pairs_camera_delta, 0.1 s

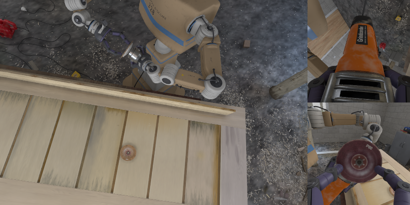R -149 -268 1089, 82 56 16, -45 78 -42, 62, tips 0 -39 146, 0 39 146. L -101 -264 1190, -47 -56 68, -52 80 30, 50, tips 0 36 145, 0 -31 147. Camera 2216, 10 -37 -93

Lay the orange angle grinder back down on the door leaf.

R: position x=-23 y=-16 z=-4 rotation rx=+0.1 ry=+0.0 rz=+0.0 index index_x=+0 index_y=+1 index_z=+0 | L: position x=+0 y=-1 z=-3 rotation rx=-0.5 ry=+0.2 rz=+0.0 grip=-15 thumb thumb_x=+0 thumb_y=-36 thumb_z=-13 index index_x=+0 index_y=+49 index_z=-27
